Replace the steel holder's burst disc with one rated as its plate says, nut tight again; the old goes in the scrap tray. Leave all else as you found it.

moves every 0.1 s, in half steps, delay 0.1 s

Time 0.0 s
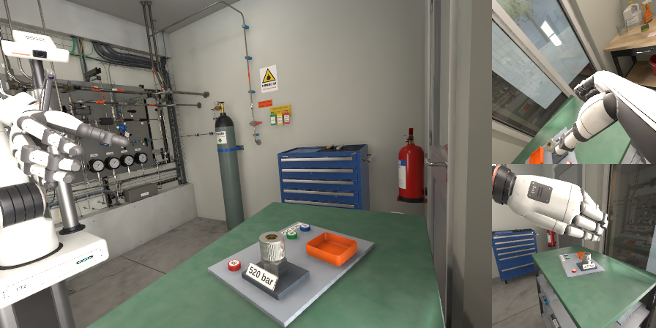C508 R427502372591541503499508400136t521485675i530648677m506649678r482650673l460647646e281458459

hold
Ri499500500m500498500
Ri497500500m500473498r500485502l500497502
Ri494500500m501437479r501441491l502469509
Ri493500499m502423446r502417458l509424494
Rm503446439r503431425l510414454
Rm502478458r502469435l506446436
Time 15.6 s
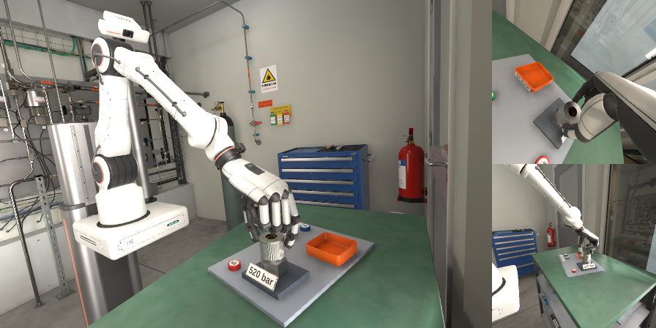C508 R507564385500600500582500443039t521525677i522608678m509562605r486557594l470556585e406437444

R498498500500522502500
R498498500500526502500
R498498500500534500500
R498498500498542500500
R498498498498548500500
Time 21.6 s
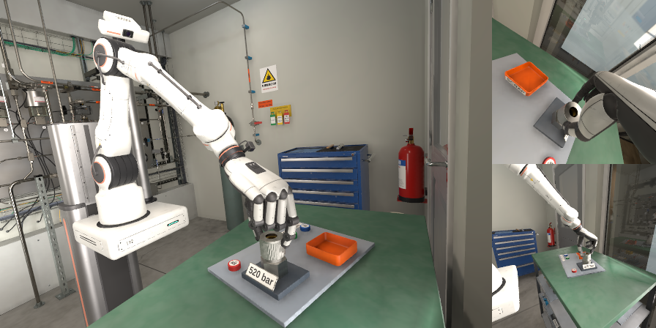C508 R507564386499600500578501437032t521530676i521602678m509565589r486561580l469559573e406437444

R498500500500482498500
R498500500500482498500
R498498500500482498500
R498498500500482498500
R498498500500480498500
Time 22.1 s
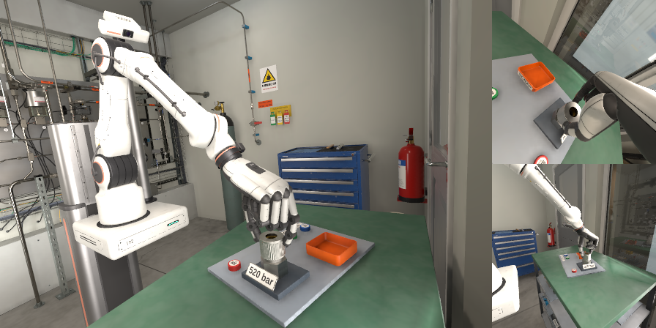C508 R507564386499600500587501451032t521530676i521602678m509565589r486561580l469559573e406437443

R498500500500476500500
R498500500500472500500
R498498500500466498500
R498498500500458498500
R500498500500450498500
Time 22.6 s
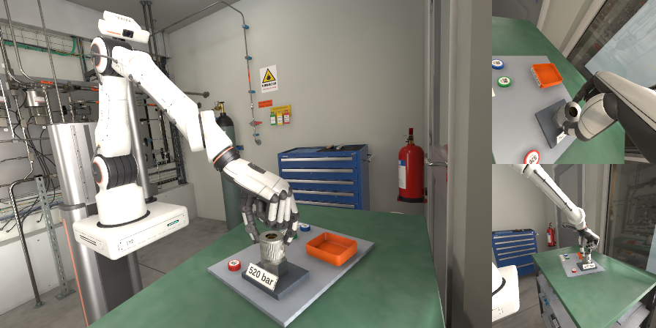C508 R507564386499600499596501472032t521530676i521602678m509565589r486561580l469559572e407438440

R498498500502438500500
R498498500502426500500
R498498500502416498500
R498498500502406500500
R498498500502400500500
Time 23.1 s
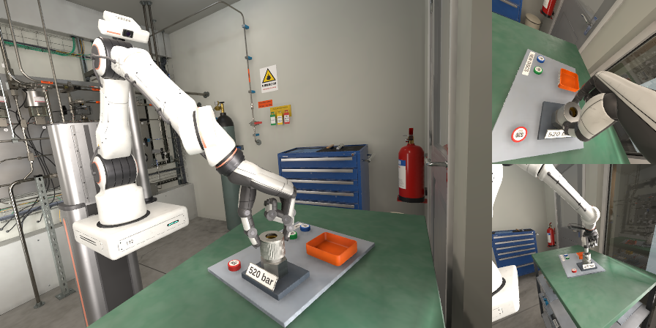C508 R507564386500600499590500543032t521530676i521602678m509565589r486561580l469559572e416446427

R498498502502396502500t499523495
R498498502504406503500
R498500500503424505500
R498498502501448504500
R498498502501468504500
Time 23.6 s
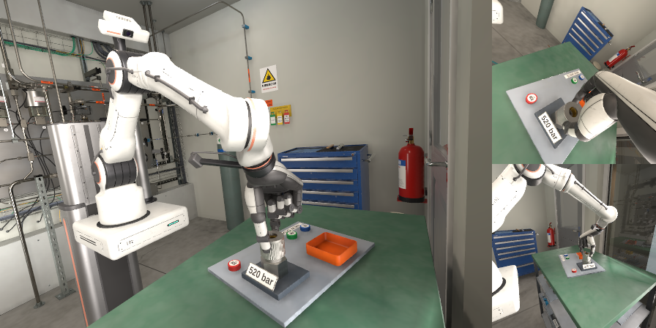C508 R506564386501600499529500596032t521530676i521602678m509565589r486561580l469559572e430459416

R498498502502484502500
hold
hold
R500498502500502502500t500519497i502483497
R500498502500506502500t500507499i501493499
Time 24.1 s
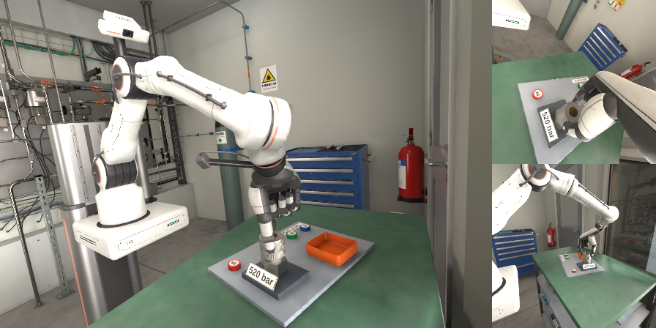C508 R506564386501600500518500598032t521530676i521602678m509565589r486561580l469559572e432461416

R500498502500518502500t500499500i500501500
R498500502500536500500t500499500
R498500500500564500500t500499500i500502500
R498498500500590500500t501499500i500502500
R498496502500602498500t501498500i500504500
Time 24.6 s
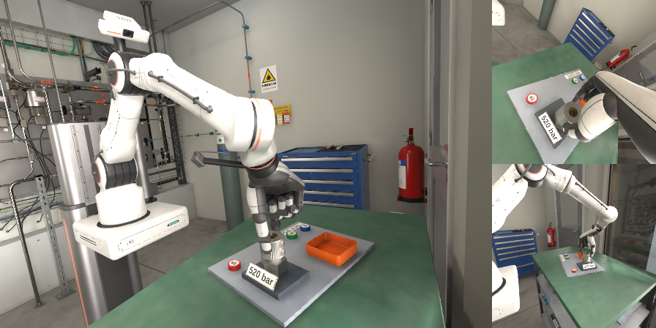C508 R507564386499600500553501585036t520527677i522604678m509565589r486561580l469559572e424453420

R496496501501604496500t501497500i500502500
R496498499499598496500
R496498499498594498500i500501500m500498505r500499502l500499502
R496496501498584498500t500501500m500499508r500499505l501497507
R496496501496566497500t500501500m500499508r500495507l500498505
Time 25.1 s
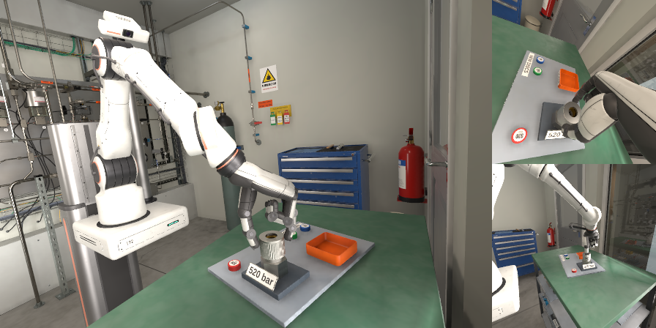C508 R507564386499600502600501509040t521524677i521607678m509563592r486560581l469559574e410440435

R496498501496554499500m500500509r500498508l501498507
R498498502498544500500m500499507r500500505l501499506
R500496502498538500500m500499506r500501505l501499505
R498498500498532500500
R498498500498526500500m500500502r500500503
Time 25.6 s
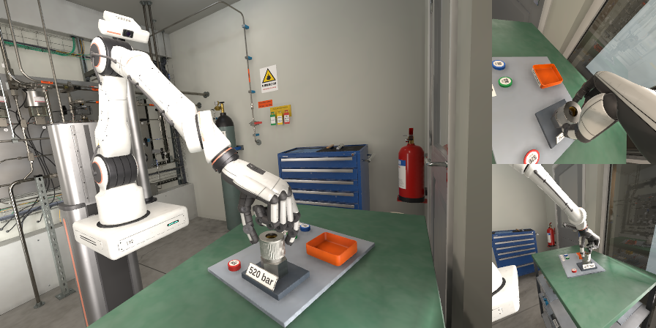C508 R507564385500600501593500464039t521525677i521608678m509562604r486558591l470556584e406438442

R498498502498522502500r500499502
R500498502498520502500l501500501
R498500502498520500500
R498500500500518500500
R498498500500518500500
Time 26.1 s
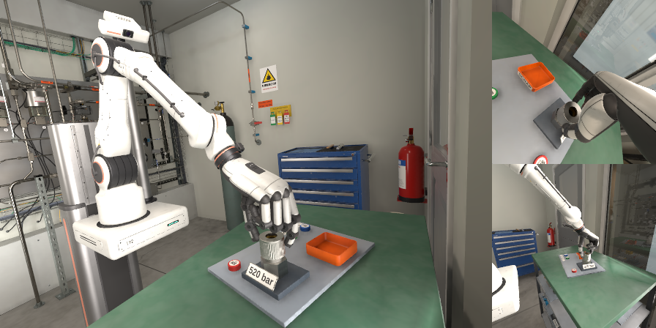C508 R507564386500600500584500446039t521525677i521608678m509562605r486557594l470556585e406437444

R498496498500518500500
R496498499500522500500
R498498500500526500500
R498498500500532500500
R498498500498540500500
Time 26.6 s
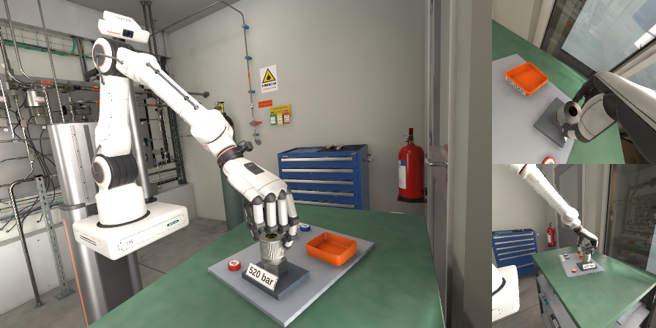C508 R507564385500600501571501429039t521525677i521608678m509562605r486557594l470556585e407437445

R498498500498548500500
R498498500500556500500
R498498500500574502500
R498500500500588502500
R498500502500596502500
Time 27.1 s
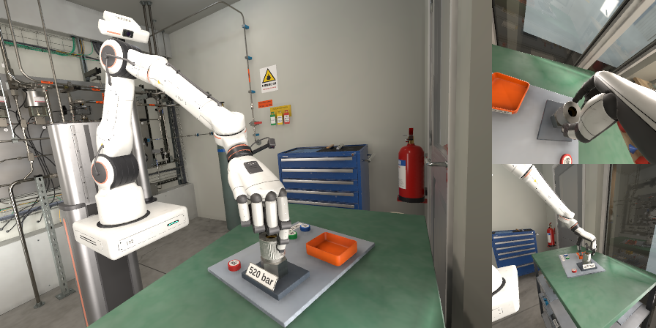C508 R506564385501600500521500402039t521525677i521608678m509562605r486557594l470556585e416440446

R498502502502596502500
R497502504502598502500
R495502503502600502500
R497502504504604503500
R497504504504606501500
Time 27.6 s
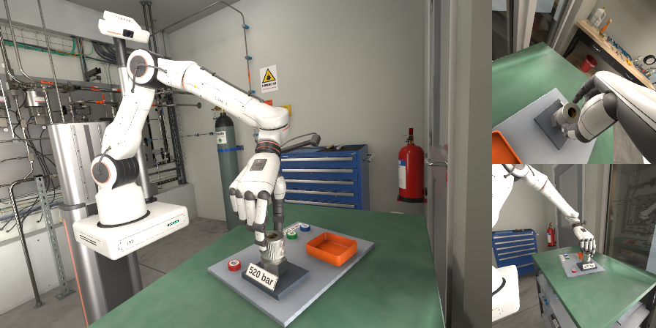C508 R506563385501600498434500425039t521525677i521608678m509562605r486557594l470556585e437453441

R497504504504606501500
R495502503506608501500
R495502503506608499500
R498502502504608499500
R498502502504604499500
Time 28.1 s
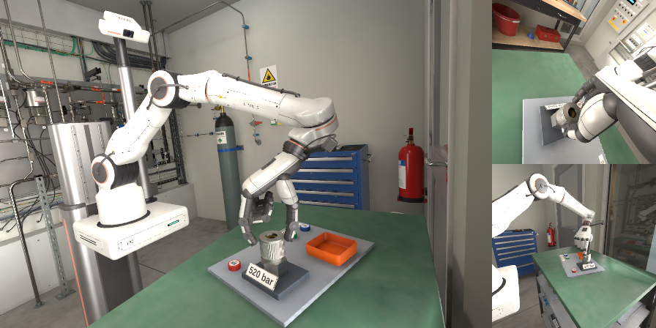C508 R506564385500600498402500518039t521525677i521608678m509562605r486557594l470556585e449471426

R498500502505602497500
R498498502505590497500
R500498502505572497500
R500500502503546494500
R500498502503528494500
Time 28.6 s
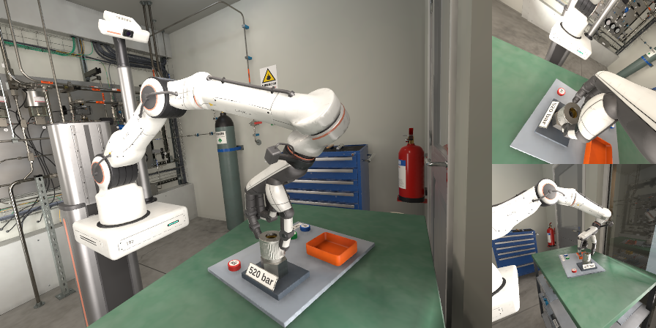C508 R506564386498600499445500584039t521525677i521608678m509562605r486557594l470556585e445473417

R500496502503512496500
hold
hold
R498498500500500498500
Rt500502500
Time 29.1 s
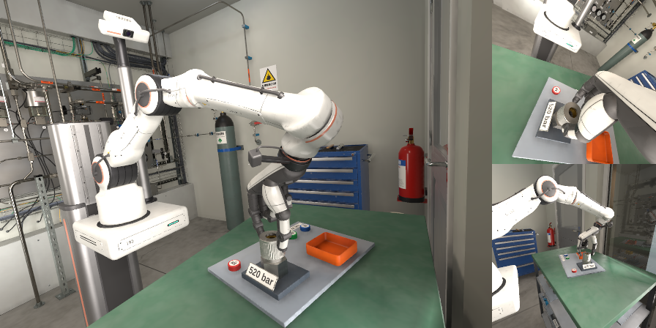C508 R506564386499600500452500588039t521525677i521608678m509562605r486557594l470556585e444472416

R498498502t500506500i500496500
Rt500506500
Rt500501500i500496500
R498498502500498500500i500496500
R498498502500494500500i500496500
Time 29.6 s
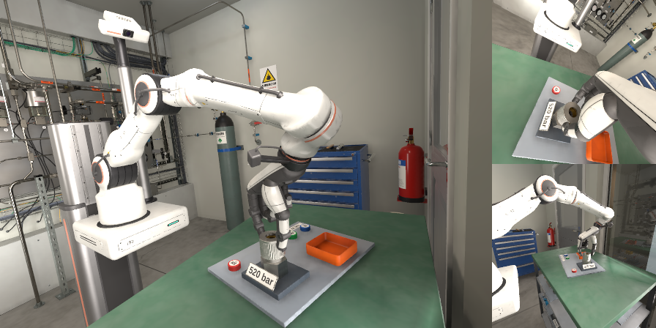C508 R506564386500600500452500588035t521527677i522604678m509562605r486557594l470556585e444472416

R498498502500486500500i500496500
R498500500500472500500t500506499
R498500500500458500500t500515498i501489498m500500496r500501496l500500497
R498500500500436500500t501523496i502481496m500499495r500500496
R496498499498410500500t501524495i503479495r500500496l501500496
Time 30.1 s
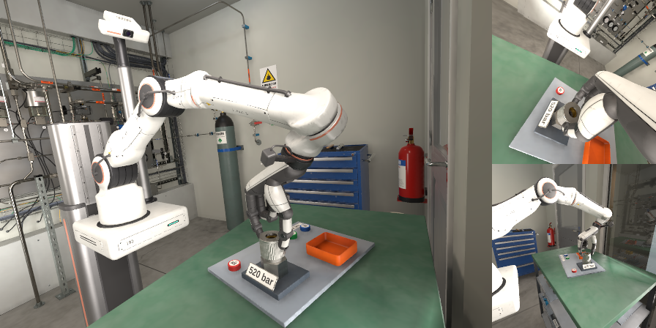C508 R506564386501600500431500572032t522528677i521602678m509562603r486557592l470556583e448474419

R498498500498396502500t501524495i503477495m500500495r500500496l501501496
R498498500497394504500t501524495m500500495r500500496
R498498500497392504500r499501496l501501497
R498498500496396501500m500500496r499501496l500501497
R498498500496394499500m500500496r500501496l500501497
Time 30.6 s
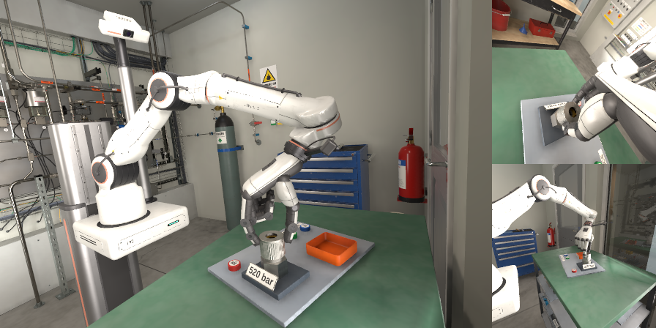C508 R506564385500600501401500484031t522529677i522601678m509561596r486558586l470557578e446463434

R498498500498392500500m500500496r500501496l500501497
R498498500498394502500m500501497r500501497l500501497
R500498500496394499500
R498498500496396497500m500502498r499502498l500501498
R498498500498396498500
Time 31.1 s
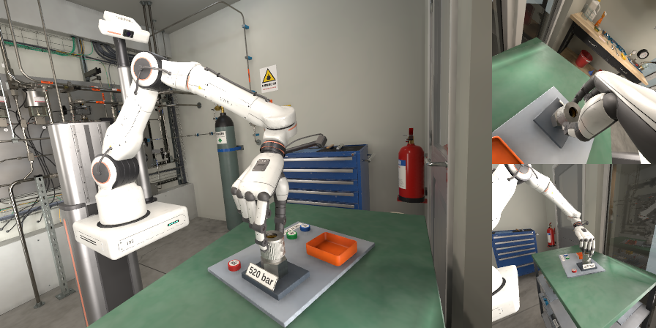C508 R507564385499600501460500408031t521529677i521601678m509562591r486559581l469559573e427446444

R498498500498400500500
R498498502498404498500
R498498502498412498500
R498498502498428498500
R498498502501444496500
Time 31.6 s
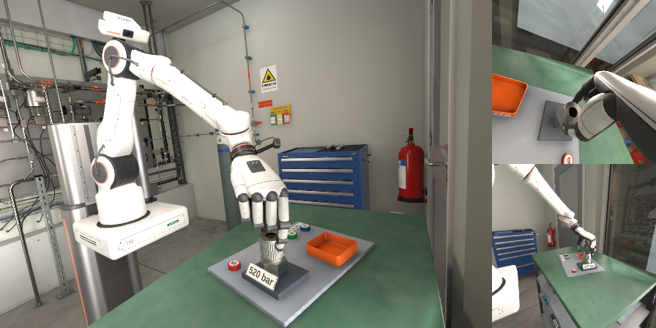C508 R507564385498600500547501412032t522529677i522601678m509564589r486560580l469559572e410438446

R498498502501452496500
R498500500500460498500
R498500500500468498500
R498498500500474498500
R498498500500478498500
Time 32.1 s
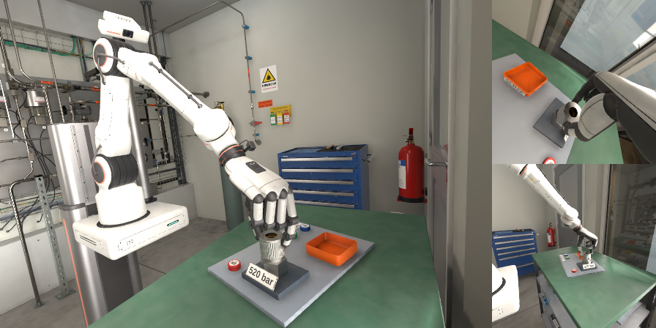C508 R507564386499600500577501436032t521529677i522601678m509564589r486560580l469559572e406437445

R498500500500482498500
R498500500500482498500
R498500502500482500500
R498500500500482500500
R498500500500480498500
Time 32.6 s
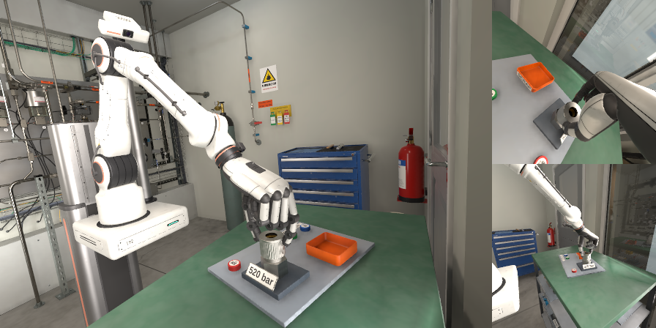C508 R507564386499600500587501451032t522529677i522601678m509564589r486560580l469559572e406437443

R498500502500478498500
R498500502500474500500
R498500502500468500500
R498500502502460500500
R498498502502452498500
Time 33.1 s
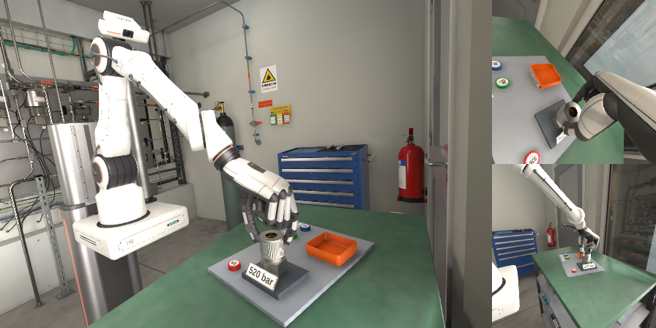C508 R507564386499600499597501474032t522530677i522601678m509564589r486560580l469559572e407438440

R498498502502442498500
R498498502500430500500
R498500502500418500500
R498500502502406500500
R498498502504402503500
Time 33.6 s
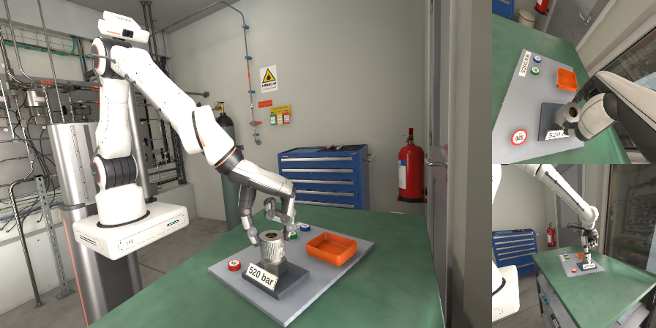C508 R507563386500600498593500538032t522529677i522601678m509564589r486560580l469559572e415445428

R498500502504396503500
R496500501502400502500
R496500501502418502500
R498500502501442504500
R498500502501462504500
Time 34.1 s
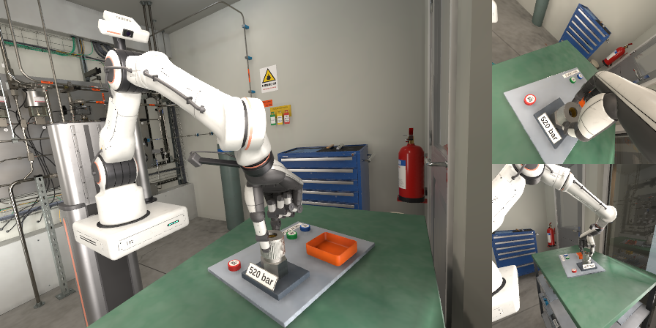C508 R507563386502600499532500595032t522529677i522601678m509564589r486560580l469559572e430458417

R498500502501478504500
hold
hold
R498500502500502502500t500517497i502484496
R498500502500506502500t500505499i501495499
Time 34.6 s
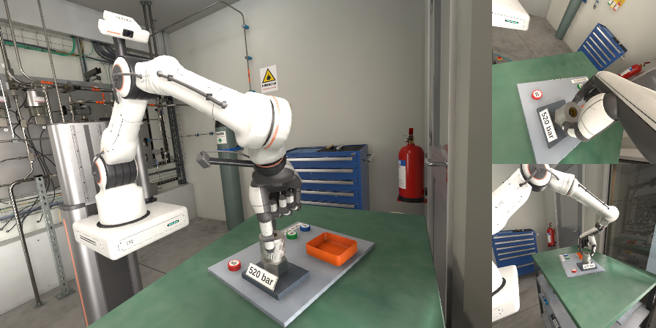C508 R507563386501600500519500598032t522529677i522601678m509564589r486560580l469559572e432461416

R498498502500518502500t500499500i500501500
R498498500500534500500t501499500i500502500
R498498500500564498500t501499500i500502500
R496498499500590498500t501499500i500502500
R496496501500602498500t501496500i500506500m500499503r500499502l500499502
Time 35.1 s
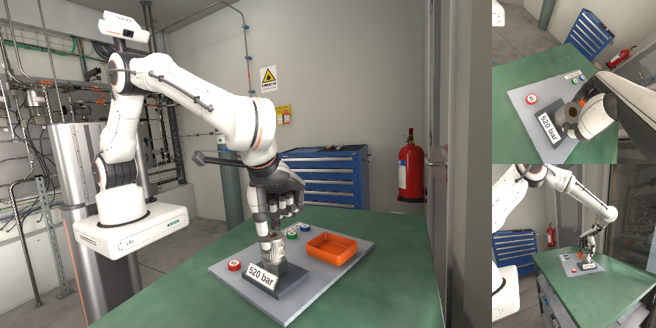C508 R507564386499600500553500585037t522526677i522604678m509564589r486560580l469559572e424453420

R498496500498604498500t500497500i500505500m500499508r500499505l501498505
R498496500498598498500t499499500m500498510r500499505l502496506
R496498499497592495500t499501500i499500500m500499510r500498509l501498507
R496498499497582495500m499500507
R496496501496566497500t500501500m499500505r500499506l500500505
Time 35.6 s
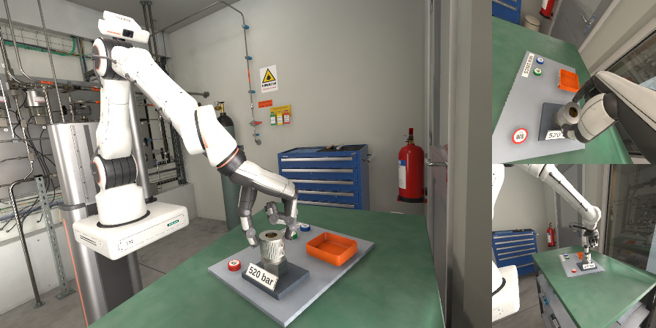C508 R507564386499600501600501509040t522524677i521608678m509561601r486557588l469556580e410440435

R498496500496554499500
R498496500498544500500r500500503
R498496502498538500500l501500501
R498498502498532500500
R500498502496526499500
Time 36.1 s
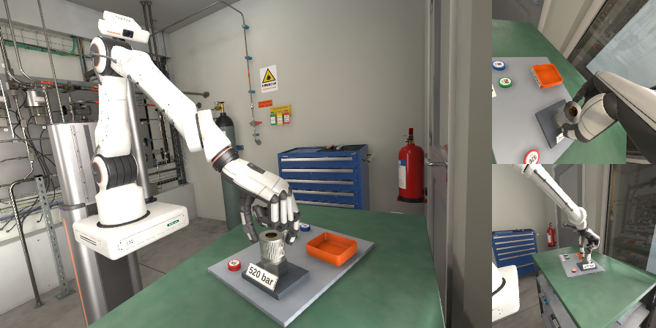C508 R507564386500600501593501464039t522524677i521608678m508561605r486557594l470556584e406438442

R498498500498524500500
R498498500498520500500
R498498500500518502500
R498498502500518502500
R498498500498518500500
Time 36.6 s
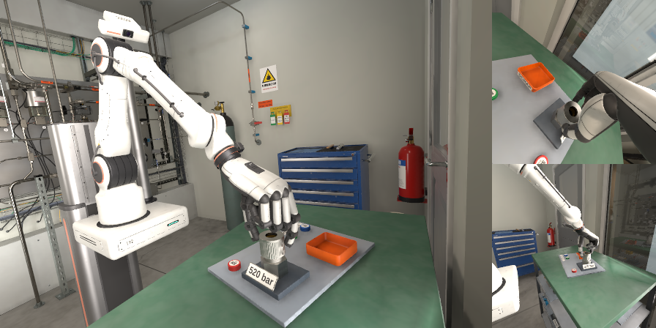C508 R507563386500600501584501445039t522524677i521608678m508561605r486557594l470556584e406437444

R498498500498518500500
R498498500500522500500
R498498498500526500500
R498498500500532500500
R498498500500542500500
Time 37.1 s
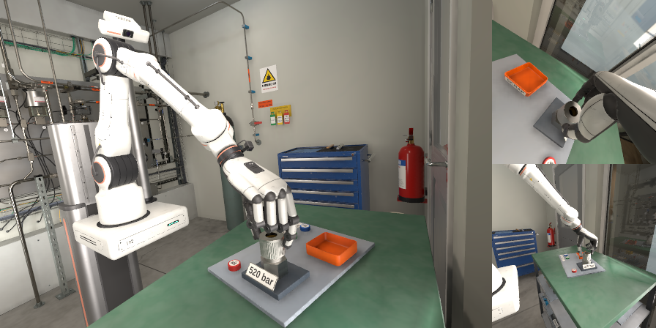C508 R507564386500600501570500429039t522524677i521608678m508561605r486557594l470556584e407437446

R498498498500550500500
R498498498500562500500
R498498500500578502500
R498500502500592502500
R498500502500596502500
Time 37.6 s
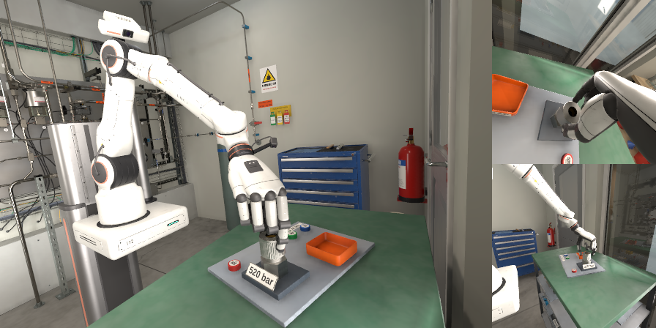C508 R506563385501600501519501402039t522524677i521608678m508561605r486557594l470556584e416440446

R496502501500598502500
R495502503502600502500
R497502504504602503500
R497502504504604503500
R497504504504608501500
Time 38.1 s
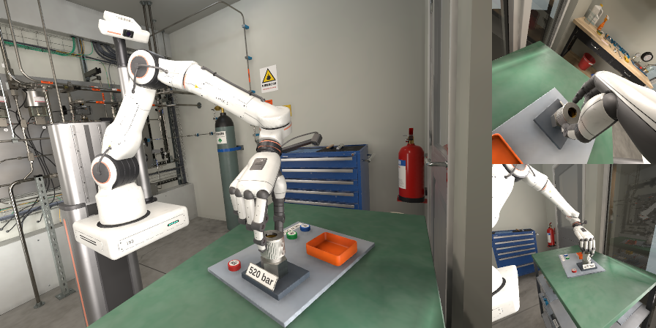C508 R506563385501600499431500428039t522524677i521608678m508561605r486557594l470556584e438454440

R497504504504608501500
R495502503506606501500
R495502503506608499500
R498502502504608499500
R498502502504604499500
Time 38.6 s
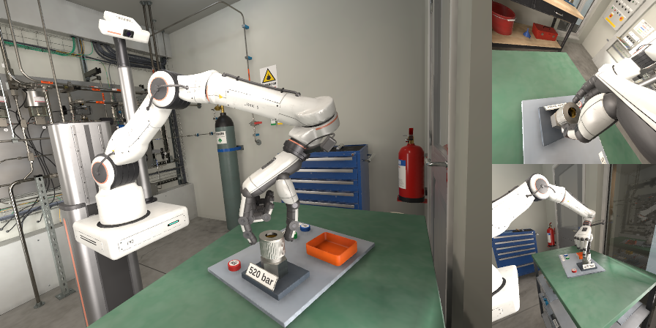C508 R506563386500600498402500522039t522524677i521608678m508561605r486557594l470556584e449472426

R498502502505600497500
R498498502505586497500
R500498502505568497500
R500498502503542494500
R498498500503524494500
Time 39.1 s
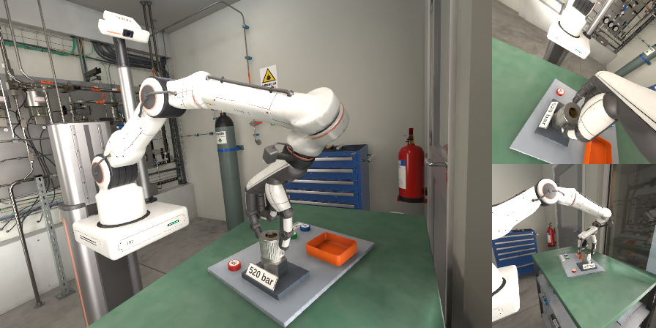C508 R506564386498600499447500585039t522524677i521608678m508561605r486557594l470556584e445473417

R500496502
hold
R500498502500500498500
R498498500
Rt499503500i500498500
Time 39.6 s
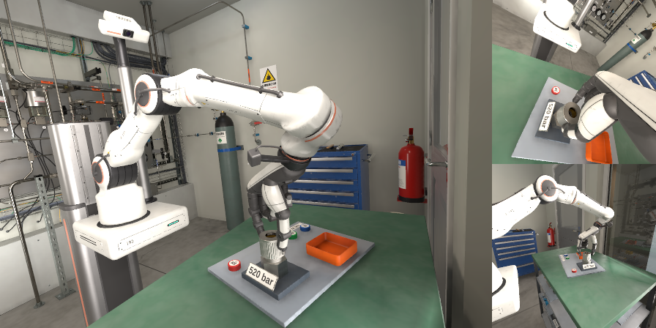C508 R506563386500600500453500588039t522524677i521608678m508561605r486557594l470556584e444472416

Rt499506500i500495500
Rt500506500i500495500
R498498502500498500500t500501500i500494500
R498498502500496500500i500494500
R498498502500474500500i500494500
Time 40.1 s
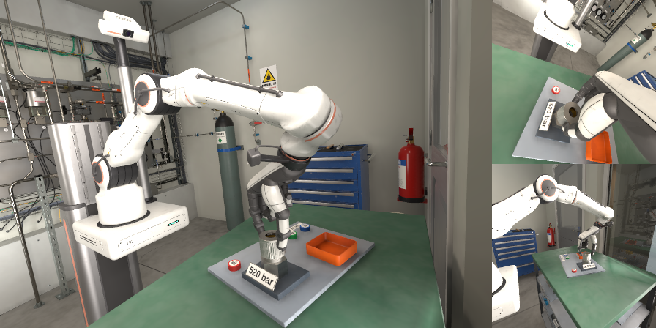C508 R506563386500600500452500588034t521527677i521603678m508561605r486557594l470556584e444472416

R496500501500444500500t500504499i500497499
R496500501500420500500t500513498i501489498m500501498r500500497l500500498
R498498500498406502500t501522496i502482496m501500495r500500496l501500496
R498498500498398502500t501526495i503478495r500500496
R498498500498396502500m500500495r500500496l501501496
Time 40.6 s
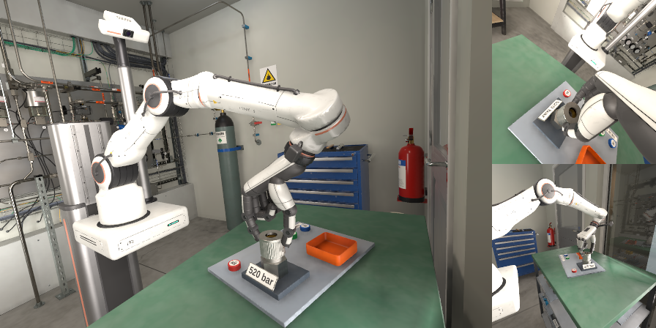C508 R506564386501600501409501541032t522528677i521601678m509562601r486557591l470556581e449471425

R498498500497394504500m500500496r500500496l501501496
R498498500495394503500m500500496r500501496
R498498500496394501500m500500496r500501496l500501497
R498498498498396500500i502478495m500500496r500501496l500501497
R498498498498396500500m500500496r500501496l500501497
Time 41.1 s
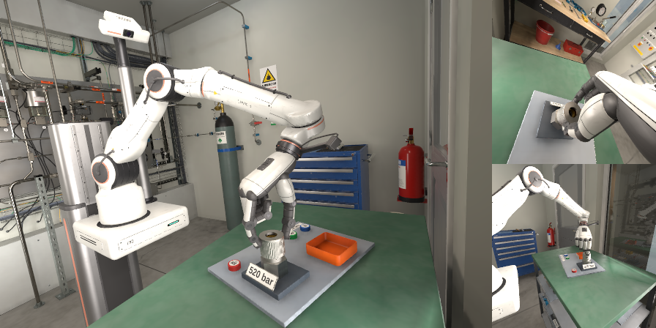C508 R506563385500600501415501447032t522528677i522601678m509562595r486557585l470557576e439455439

R498498500496394499500m500501496r499501497l500501497
R498498500496396499500
R498498500498400500500m500502498r499502498l500501499
R498498500498402500500
R498498500498404498500
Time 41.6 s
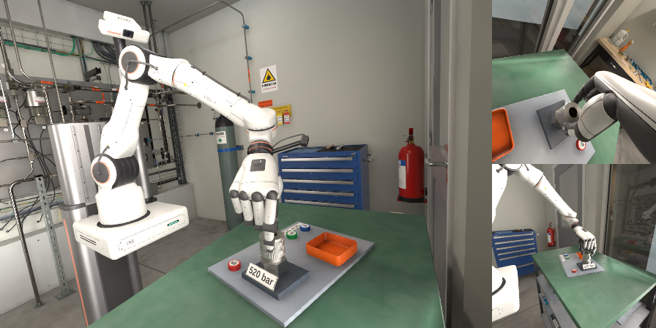C508 R507563385499600501496501400033t521528677i521601678m509563590r486559580l469559573e419441446

R498498502498414498500r500502499
R498498502498428498500
R498498502498438498500
R496498499500448498500
R496498499501460496500
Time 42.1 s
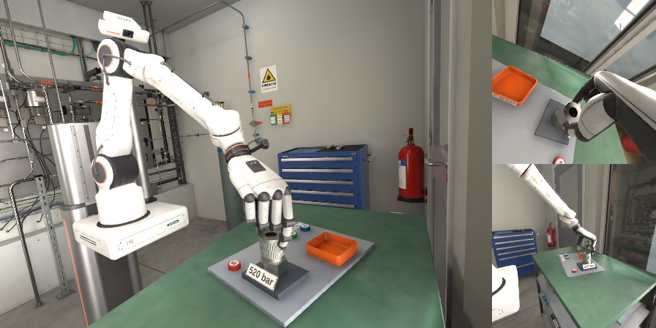C508 R507563385498600500562501422033t521529677i521601678m509564589r486561580l469559573e408437445

R496498499501468496500
R498498500500474498500
R498498500500478500500
R498500500500480498500
R498500500500482498500
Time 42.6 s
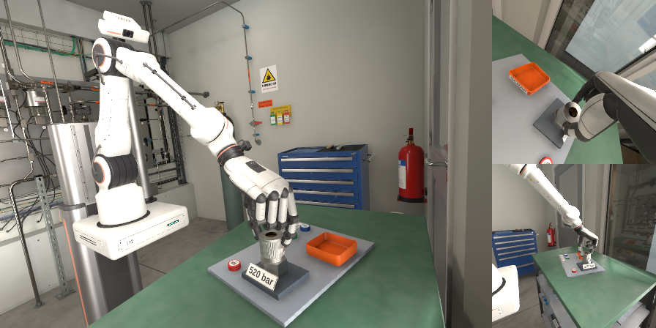C508 R507563385499600500581501441032t521529677i521601678m509564589r486561580l469559573e406437444

R498498500500482498500
R498498500500482498500
R498498500500482498500
R498500500500480500500
R498500500500476500500
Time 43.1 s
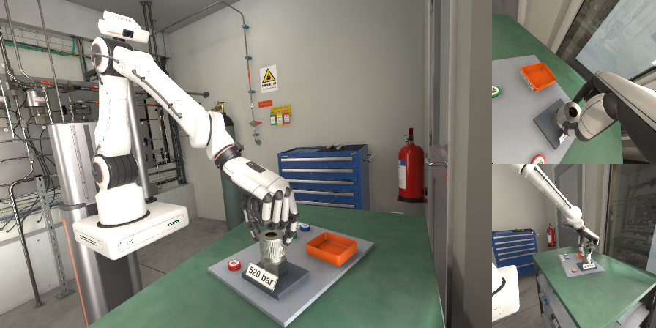C508 R507563385499600500590501456032t522529677i521601678m509564589r486561580l469559573e406437442

R498498500500470498500
R498498500500462498500
R498498500500454498500
R498498500500446498500
R498498500500440500500
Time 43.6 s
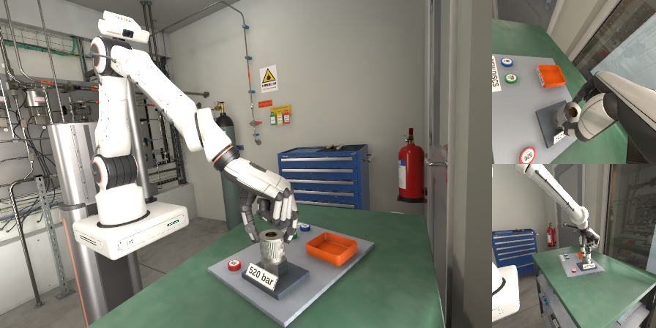C508 R507563386499600500599500490032t522529677i521601678m509564589r486561580l469559573e408439437

R498498500500428500500
R498498502502414500500
R498498502502404500500
R498498502502398500500
R496498499504404503500
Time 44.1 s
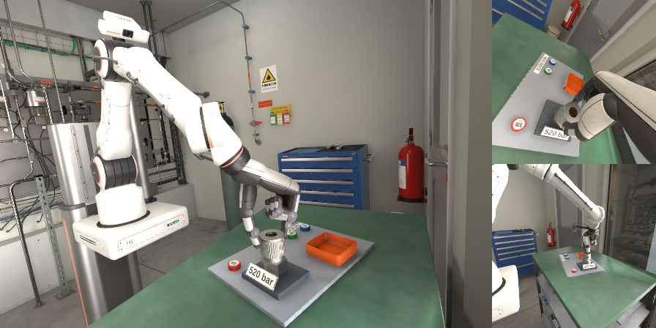C508 R507563386501600498578501563033t521529677i521601678m509564589r486561580l469559573e420449423

R496498499504420503500t500524495i503477494
R498498502502438502500
R498494502501452504500
R498492502501464504500
R498490500502480502500
